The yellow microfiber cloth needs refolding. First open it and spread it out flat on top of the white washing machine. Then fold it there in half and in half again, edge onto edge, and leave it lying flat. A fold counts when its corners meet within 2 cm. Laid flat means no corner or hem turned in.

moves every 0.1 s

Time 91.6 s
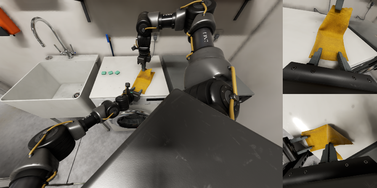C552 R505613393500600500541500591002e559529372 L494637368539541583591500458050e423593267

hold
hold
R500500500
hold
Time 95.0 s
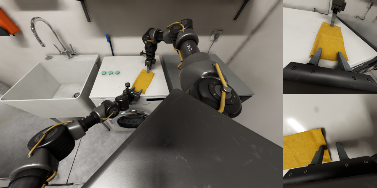C552 R519638425500600500541500591040e549546376 L494636368539541583591500458050e422593268

R499480498501500500503 L499501500
R494480487 L499497499
R491486479500500500507 L499493498
R489490475 L499490498
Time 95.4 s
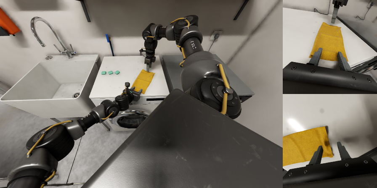C552 R517631421500600501541499591047e553542376 L494635368539541583591500458050e421592268

R488491473500500500506 L497489496
R484494464 L493484483498500500500
R479498454500500500507 L488480468496500501500
R476500449e504497499 L485477459496500502500
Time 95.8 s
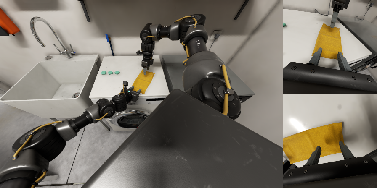C552 R510629407500600501541499591060e558541374 L491629361538543582591499458050e413589266

R477501451 L485478460496500502500
R485500468 L490486475
L496495491
hold
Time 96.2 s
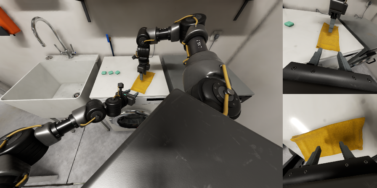C552 R504629394500600501541499591060e558541375 L487623351537547580591500458050e405585263

hold
hold
R499506498 L498496491499500501500
R499514498500499500500 L497493484498500501500
